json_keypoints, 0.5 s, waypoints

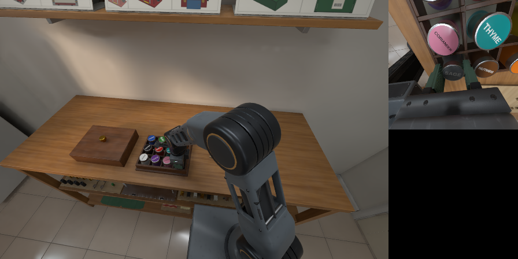R 353 289 947, 0 0 -100, 100 0 0, 40. Base. Camera 18 176 1569, 66 8 -75, 13 -99 0
{"arm": {"points": [352.2, 288.6, 1067.1, 322.4, 288.9, 947.0, 382.7, 289.1, 947.2]}, "base": [0.0, 0.0, 0.000]}

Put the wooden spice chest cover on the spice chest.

{"arm": {"points": [351.8, 288.9, 1067.2, 314.4, 289.0, 947.1, 389.7, 289.2, 947.3]}}
